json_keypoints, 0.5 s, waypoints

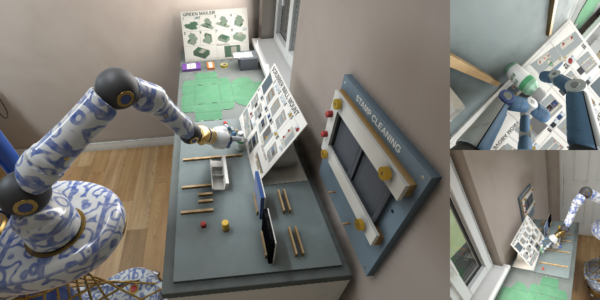R 616 380 69, 67 45 -59, 50 32 81, 50, tips 0 28 102, 31 18 147, -31 18 147. Base. Camera 528 -475 801, 3 74 -67, 100 -9 -4
{"arm": {"points": [536.1, 325.9, 140.3, 598.9, 369.0, 41.1, 633.8, 391.3, 97.7], "thumb": [0.0, 27.9, 102.1], "index": [31.2, 17.5, 146.8], "middle": [-30.7, 17.7, 146.7]}, "base": [0.0, 0.0, 0.000]}

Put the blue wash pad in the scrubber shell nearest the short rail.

{"arm": {"points": [509.3, 307.2, 185.7, 571.7, 350.1, 86.1, 607.1, 372.7, 143.2], "index": [31.2, 17.7, 146.8], "middle": [-30.8, 17.9, 146.6]}, "base": [0.0, -0.1, 0.000]}
